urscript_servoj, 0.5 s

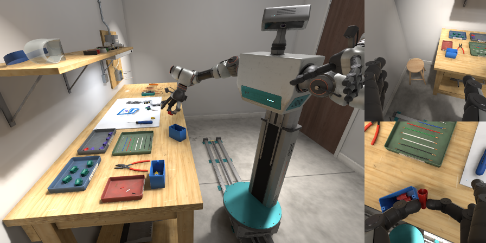R joints 53 56 -45 122 -124 93 -41, 537 -273 133, 50 2 -87, 3 -100 0, 7, tips 0 -16 129, 23 83 143, 0 9 131, -23 83 143. L joints -12 78 76 142 -84 90 -59, 353 365 415, 86 -12 -50, -19 -98 -9, 126, tips 0 76 145, 23 -74 147, 0 -74 147, -23 -74 147. Torso joints 752. Base. Camera 908 616 543, -40 -80 -44, -89 46 -2
servoj([0.9243, 0.9741, -0.7779, 2.1242, -2.1717, 1.6157, -0.7161]) # right
rq_move(241) # right
set_thumb([0.000, -0.016, 0.129]) # right
set_index([0.023, 0.083, 0.143]) # right
set_middle([0.000, 0.009, 0.131]) # right
set_ring([-0.023, 0.083, 0.143]) # right
servoj([-0.2166, 1.3624, 1.3251, 2.4777, -1.4737, 1.5770, -1.0343]) # left
rq_move(0) # left
set_thumb([0.000, 0.076, 0.145]) # left
set_index([0.023, -0.074, 0.147]) # left
set_middle([0.000, -0.074, 0.147]) # left
set_ring([-0.023, -0.074, 0.147]) # left
set_torso([0.752])
set_base([0.000, 0.000, 0.0000])

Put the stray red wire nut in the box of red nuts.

servoj([0.9846, 0.7332, -0.8747, 2.1349, -2.2747, 1.8026, -0.5235]) # right
rq_move(255) # right
set_thumb([0.000, -0.012, 0.127]) # right
set_index([0.023, 0.082, 0.143]) # right
set_middle([0.000, 0.003, 0.128]) # right
set_ring([-0.023, 0.082, 0.143]) # right
servoj([-0.2161, 1.3624, 1.3255, 2.4783, -1.4726, 1.5762, -1.0340]) # left
